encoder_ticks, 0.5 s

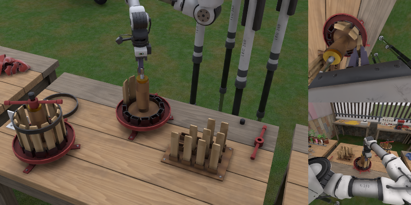R joints 64 102 -85 126 -78 87 93, 623 2 227, 0 -1 -100, -51 -86 1, 8. Torso joints 665. Base. Camera 1329 1016 1016, -48 -62 -62, -79 61 -1
2774,3204,1081,3485,1162,3043,3111,8,665,0,0,2048

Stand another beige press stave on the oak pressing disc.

2769,3182,1029,3494,1113,3014,3120,0,665,0,0,2048
